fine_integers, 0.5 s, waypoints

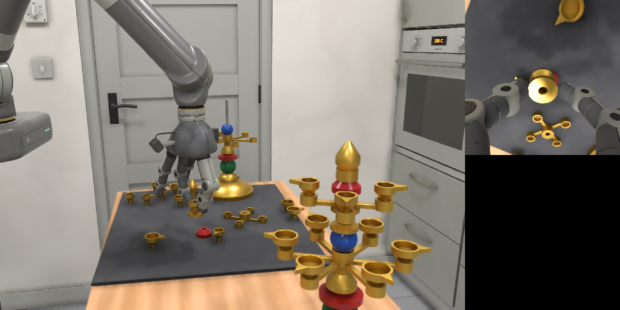R 571 -174 108, 0 0 -100, -59 81 0, 30, tips 0 -27 176, 30 105 171, 0 26 178, -30 105 171. Base. Camera 616 -1077 438, 4 97 -25, 100 -5 -2
57123,-17366,10761,-9684,29857,-58,3030,0,-2746,17573,3034,10500,17103,0,2614,17795,-3034,10513,17112,0,0,0

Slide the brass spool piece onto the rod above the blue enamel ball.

58727,-7989,18673,-9079,30105,-5,1564,0,-1843,17300,3034,9481,17591,0,1152,17326,-3034,9473,17600,-3,0,0
